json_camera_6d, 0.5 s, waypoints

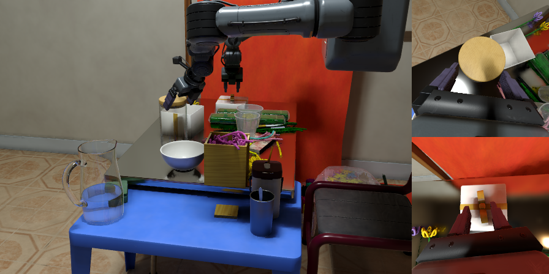R 121 -226 2035, 3 57 82, 100 1 -5, 45. L -95 -121 1534, -40 55 73, 77 -22 59, 94. Base. Camera 1105, -1 -93 -36
{"right": {"position": [0.121, -0.226, 2.035], "rotation": [0.039, -0.822, 0.568, 0.999, 0.013, -0.050], "gripper": 0.045}, "left": {"position": [-0.095, -0.121, 1.534], "rotation": [-0.490, -0.804, 0.337, 0.773, -0.222, 0.595], "gripper": 0.094}, "base": [0.000, 0.000, 0.000]}

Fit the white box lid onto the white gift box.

{"right": {"position": [0.126, -0.199, 2.063], "rotation": [0.044, -0.820, 0.571, 0.999, 0.020, -0.048], "gripper": 0.038}, "left": {"position": [-0.071, -0.135, 1.448], "rotation": [-0.500, -0.794, 0.345, 0.773, -0.230, 0.591], "gripper": 0.094}, "base": [0.000, 0.000, 0.000]}
